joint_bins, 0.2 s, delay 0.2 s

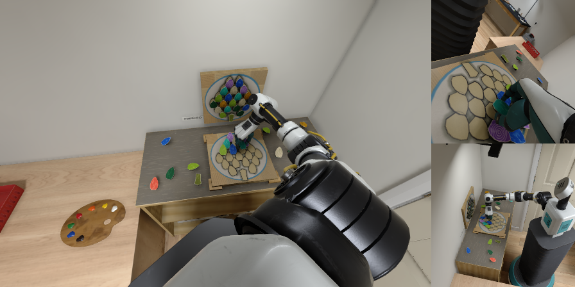R joints 12 49 68 84 -89 -94, 361 -491 68, 0 -2 -100, 24 97 -2, 15, tips 15 27 124, 15 70 125, 7 44 67, -10 42 60, -22 40 54. Torso joints 451. Base. Head -40 52. Camera 49 -55 746, 47 -39 -79, -64 -77 0

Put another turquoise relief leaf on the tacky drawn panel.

129 128 126 128 127 127 1 128 128 128 128 128 128 128 128 128 128 128 128 128 128 128 128 128 128 128 128 128
